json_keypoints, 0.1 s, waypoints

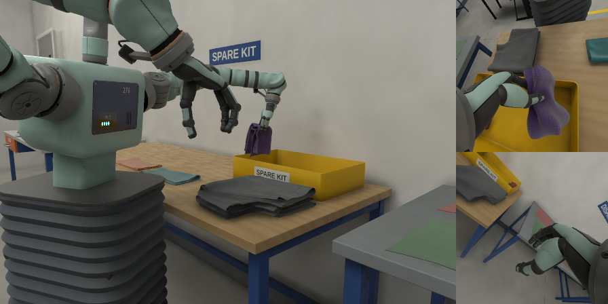R 464 -251 302, 6 7 -100, 64 76 9, 47, tips 13 10 105, 18 69 105, 4 69 105. L 347 631 221, -33 34 -88, -20 89 42, 0, tips 26 -38 104, 17 -55 104, 3 -41 107. Base. Camera 663 -744 349, -32 93 -16, 95 32 0
{"right": {"points": [456.8, -259.1, 421.7, 442.4, -276.5, 299.2, 485.2, -225.6, 305.1], "thumb": [12.9, 9.6, 104.9], "index": [17.7, 68.8, 105.2], "middle": [3.6, 69.0, 105.0]}, "left": {"points": [387.0, 590.1, 327.0, 345.4, 639.9, 225.5, 349.3, 622.2, 217.2], "thumb": [26.2, -37.8, 103.9], "index": [17.3, -54.5, 104.0], "middle": [2.6, -41.0, 107.0]}, "base": [0.0, 0.0, 0.000]}

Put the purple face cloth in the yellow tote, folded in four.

{"right": {"points": [456.2, -258.6, 421.9, 442.0, -276.4, 299.4, 484.8, -225.6, 305.3], "thumb": [13.0, 9.4, 104.9], "index": [17.7, 69.0, 105.3], "middle": [3.6, 69.3, 105.3]}, "left": {"points": [386.4, 589.0, 311.6, 344.9, 640.6, 211.1, 347.9, 622.7, 202.7], "thumb": [16.5, -69.6, 84.6], "index": [17.2, -38.4, 98.4], "middle": [5.2, -26.0, 97.0]}, "base": [0.0, 0.1, -0.001]}
